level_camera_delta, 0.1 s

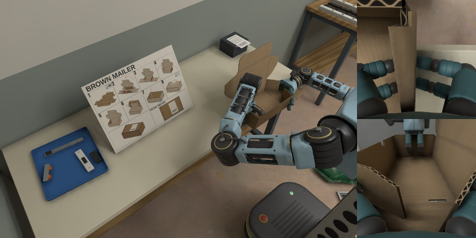R 433 893 910, -81 8 -59, -59 0 81, 112, tips 19 -93 115, 19 87 119, -19 92 115, -19 -89 117. L 269 913 782, 0 100 0, -79 0 -61, 3, tips 19 4 106, 19 -15 106, -19 -15 107, -19 4 105. Base. Camera 1720, -1 75 66, 100 2 0

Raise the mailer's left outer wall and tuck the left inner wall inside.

R499502498500500501500t500502502i500494504m500499501r500501501 L501506501495500507497t500497499i500501499m500501499r500495497 B500500500
